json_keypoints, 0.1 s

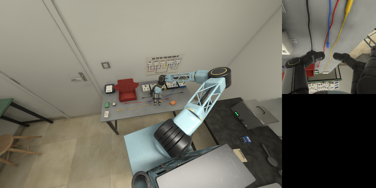R 574 -169 81, -10 43 -90, -99 -1 11, 23, tips 0 -24 158, 30 125 157, 0 22 160, -30 122 159. Camera 10 178 1026, 56 -20 -80, -34 -94 0
{"arm": {"points": [586.8, -220.4, 189.0, 595.6, -168.5, 79.0, 552.9, -169.1, 83.7], "thumb": [0.0, -24.3, 158.0], "index": [30.3, 124.8, 156.6], "middle": [0.0, 22.0, 160.2], "ring": [-30.3, 122.2, 159.2]}}

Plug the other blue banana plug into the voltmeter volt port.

{"arm": {"points": [579.0, -210.7, 165.9, 587.7, -148.8, 61.2, 544.5, -149.8, 66.1], "thumb": [0.0, -24.2, 158.0], "index": [30.3, 125.0, 156.4], "middle": [0.0, 22.1, 160.1], "ring": [-30.3, 125.5, 156.7]}}
